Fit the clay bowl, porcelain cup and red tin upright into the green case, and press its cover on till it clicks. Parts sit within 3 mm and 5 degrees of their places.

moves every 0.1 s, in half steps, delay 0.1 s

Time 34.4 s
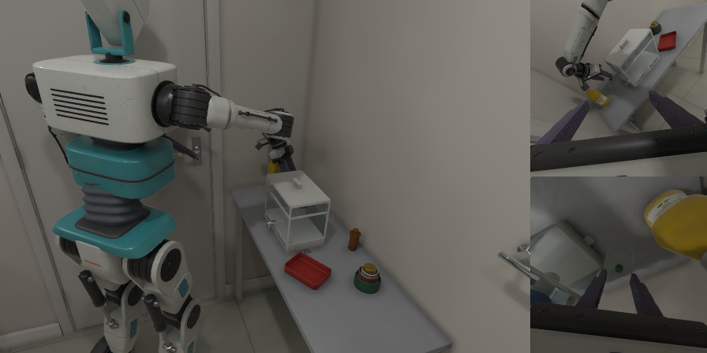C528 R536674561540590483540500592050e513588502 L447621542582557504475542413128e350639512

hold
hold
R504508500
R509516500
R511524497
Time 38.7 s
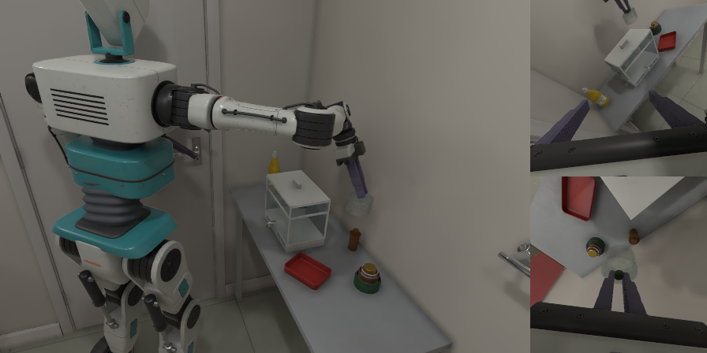C528 R581635479538590479547500588017e527561423 L447621542582557504475542413128e350639512

R516558411498496499500
R514566419498496499500
R512570427500496500500e484494475
R510566435500496500500e489500483
R506552455500496500500
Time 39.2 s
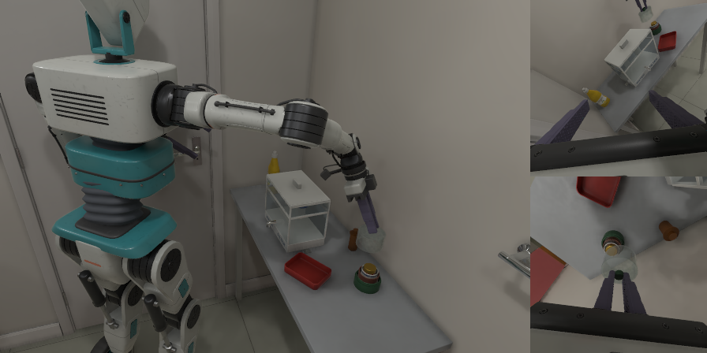C528 R586652453539590480543501590017e520557412 L447621542582557504475542413128e350639512

R502538476
R501520489
hold
hold
hold
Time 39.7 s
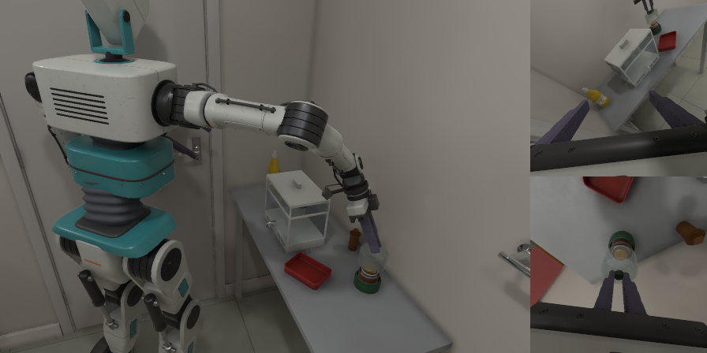C528 R587661446540590481542501591017e520557412 L447621542582557504475542413128e350639511

R499514502
R500530500503500499500
R504540497504500505500
R505542496504500509500
R506532497505500512500
